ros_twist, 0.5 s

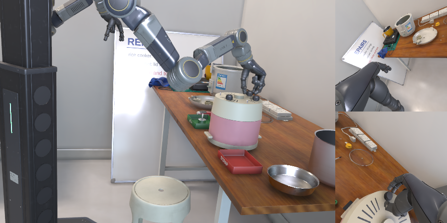R 547 -511 213, 0 1 -100, 80 -61 0, 31, tips 15 24 124, 24 70 125, 6 70 125, -10 40 61, -22 40 54. L 514 217 348, 0 0 -100, -100 0 0, 96, tips 15 12 123, 23 -106 124, 6 -106 125, -10 -40 66, -21 -39 60. Base. Camera -702 -907 460, 81 51 -28, 55 -83 9

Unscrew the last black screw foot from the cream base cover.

right_twist: {linear: {x: 0.003, y: 0.000, z: 0.000}, angular: {x: -0.01, y: 0.00, z: -2.06}}
right_gripper: {position: 0.032}
right_thumb: {thumb_x: 0.000, thumb_y: -0.002, thumb_z: 0.000}
right_index: {index_x: 0.000, index_y: 0.000, index_z: 0.000}
right_middle: {middle_x: 0.000, middle_y: 0.000, middle_z: 0.000}
right_ring: {ring_x: 0.000, ring_y: -0.001, ring_z: 0.006}
right_little: {little_x: -0.001, little_y: -0.002, little_z: 0.009}
left_twist: {linear: {x: 0.000, y: 0.001, z: 0.000}, angular: {x: 0.00, y: 0.00, z: 0.00}}
left_gripper: {position: 0.096}
left_thumb: {thumb_x: 0.000, thumb_y: 0.000, thumb_z: 0.000}
left_index: {index_x: 0.000, index_y: 0.000, index_z: 0.000}
left_middle: {middle_x: 0.000, middle_y: 0.000, middle_z: 0.000}
left_ring: {ring_x: 0.000, ring_y: 0.000, ring_z: 0.000}
left_little: {little_x: 0.000, little_y: 0.000, little_z: 0.000}
cmd_vel: {linear: {x: 0.000, y: 0.000}, angular: {z: 0.000}}
